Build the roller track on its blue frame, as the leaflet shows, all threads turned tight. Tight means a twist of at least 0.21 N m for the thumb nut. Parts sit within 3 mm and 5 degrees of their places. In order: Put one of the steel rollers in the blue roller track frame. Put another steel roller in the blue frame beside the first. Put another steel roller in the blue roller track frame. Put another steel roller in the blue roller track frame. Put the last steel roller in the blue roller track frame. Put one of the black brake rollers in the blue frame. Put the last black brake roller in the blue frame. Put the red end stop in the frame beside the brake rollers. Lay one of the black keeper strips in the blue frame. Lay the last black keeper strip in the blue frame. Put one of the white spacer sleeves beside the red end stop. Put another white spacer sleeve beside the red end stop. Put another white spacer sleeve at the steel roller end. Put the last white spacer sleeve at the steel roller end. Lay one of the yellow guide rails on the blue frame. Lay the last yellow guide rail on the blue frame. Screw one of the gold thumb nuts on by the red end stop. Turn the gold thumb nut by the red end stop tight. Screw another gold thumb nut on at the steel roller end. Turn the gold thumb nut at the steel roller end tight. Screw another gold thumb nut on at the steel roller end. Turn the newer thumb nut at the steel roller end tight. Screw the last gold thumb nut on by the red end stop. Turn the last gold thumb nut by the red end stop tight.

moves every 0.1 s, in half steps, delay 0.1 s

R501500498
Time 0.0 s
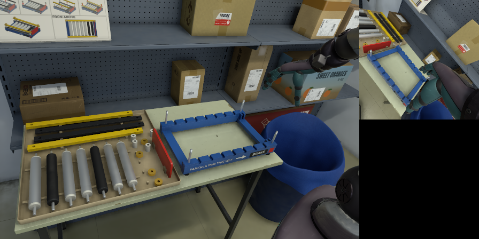C537 R595598427500600500433500574096t515488623i521606624m504606625r487607622l472604602e604504332

B503503496
B510511485
B520523470
B530534456
B537541446
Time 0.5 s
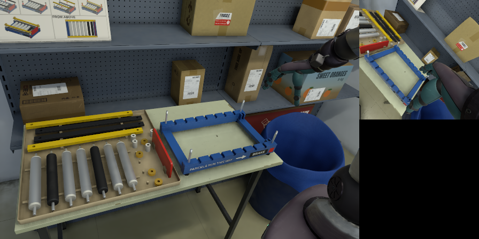C537 R595598427499600500436500577096t515488623i521606624m504606625r487607622l472604602e599504333

B541545440
B542545438
B540543440
B535538447
B528530458
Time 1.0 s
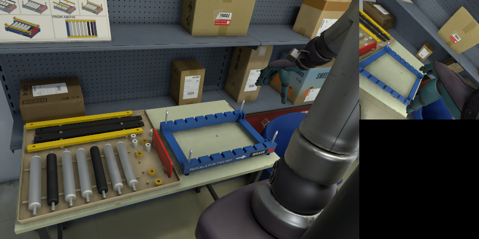C537 R587598431500600500455500589096t515488623i521606624m504606625r487607622l472604602e573504337

R504498499 B519520472
B508509488
hold
hold
hold
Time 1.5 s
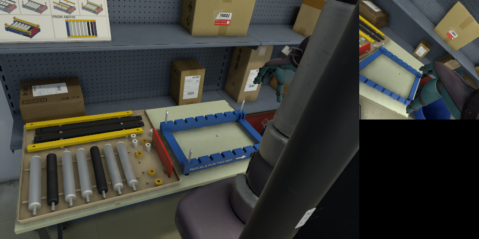C537 R585598433500600500461500592096t515488623i521606624m504606625r487607622l472604602e562504340

hold
hold
hold
hold
hold
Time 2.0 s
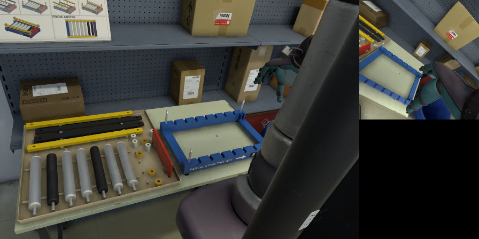C537 R585598433500600500461500592096t515488623i521606624m504606625r487607622l472604602e563504340

Ri499500500m500495500r500499500
Ri497500500m500471496r500482501l500495503
Ri495500500m501446477r501452490l503467506
Ri495500500m502447460r502437461l507440489
Rm502467455r502455449l507442460
Rm501489470r502481459l502469454
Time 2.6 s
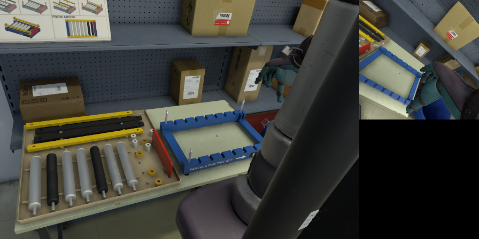C537 R585598433500600500461500592081t515488623i517605624m505564613r488573619l474584609e563504340

Rr501497482l501494468
Rr500499496l501501491
Rr500500495l501500496
hold
Rr500500498
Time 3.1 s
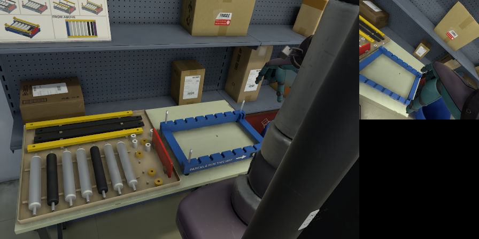C537 R585598433500600500461500592072t515488623i515605624m506544575r490539570l479539562e563504340

Rr500500499
hold
Rt500502501i500496501
R488506496500496500500t500512502i500483502
R471516494500488500500t500512501i500483501
R441532487500476500500t500513501i500487501
R414548481500466500500i500489500
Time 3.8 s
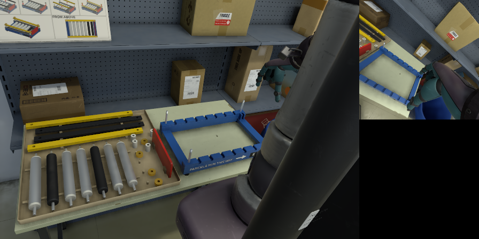C537 R584598432500600500460500592057t515495624i515591626m506544575r490540566l479539560e563504340

R390560475500456500500i500488500
R375568473500450500500t500502498
R367572472500448500500t500507499i500489500
R365574471500446500500t500510500i500495500
R363576469500446500500t500511500i500495500
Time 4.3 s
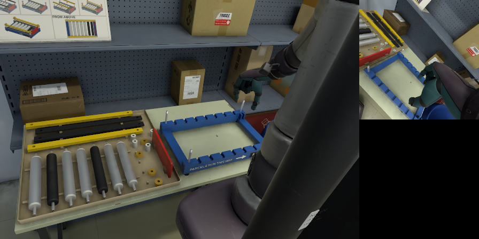C537 R564609428500600500436500577039t515506625i515576626m506544575r490540566l479539560e563505343

R363576469500446502500t500511500
R363576469500446502500t500510500
R365574469500446502500t500504499i500492498m500500499r500501499l500500499
R365574469502446502500i500499500m501500500l500501500
R365574469502446502500t500505499i500495499l500500499
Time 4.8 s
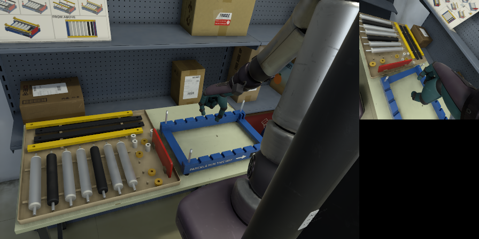C537 R538624423500600499413501550021t515521625i515570625m506544574r490540566l479539560e564507354

R363576469502446502500t500500501i500503501l500500501
R363576469500446500500t500503500i500497500l500499500
R363576469500446500500t500500501i500503501m499500500r500500501
R363574469500446500500t500501500
R365574471502446502500
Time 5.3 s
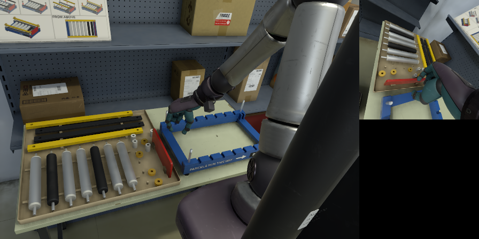C537 R514637418500600499402500519018t515523624i516568625m507544574r490541566l478539560e562514374

R365574471502446502500i499501500
R367576470502448502500
R369576470500448500500
R383570472500454500500
R402560477500462500500e413566543
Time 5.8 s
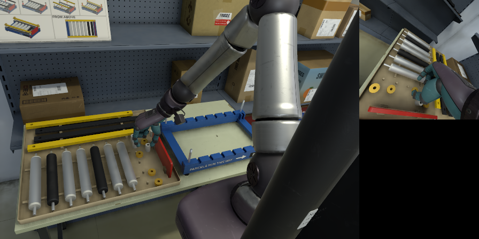C537 R486653412500600500402500480019t515523624i515570626m506544574r490541566l478539559e550528392

R432546484502474502500e437550529
R461534490502484502500e461536520
R483522495e482524513
Re495512509
hold
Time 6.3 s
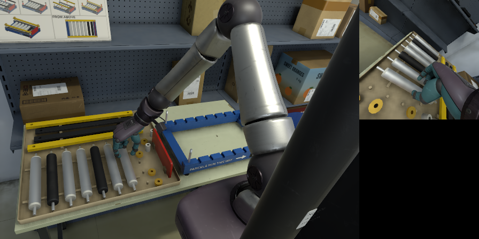C537 R472662409500600500407500463019t515523624i515570626m506544574r490541566l478539559e538537399

R502500498500500500500
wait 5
R504496499
hold
hold
hold
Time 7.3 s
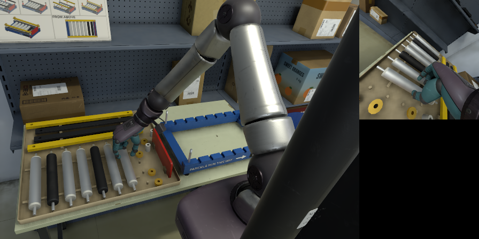C537 R472663409500600500407500462019t515523624i515570626m506544574r490541566l478539559e538538399

R506510499
R509520497
R509534497
R507538497
R504538499
R502532498
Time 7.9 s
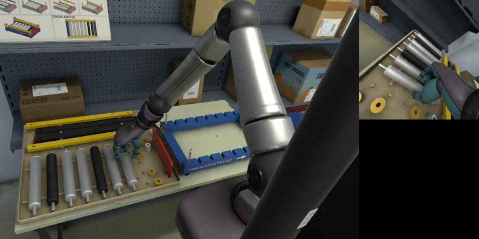C537 R473667409500600500407500462019t515523624i515570626m506544574r490541566l478539559e538541402

R502522498
R502512498t499505500i500498500
R502506500
R502504500t500505500
Rt501503499i501493499
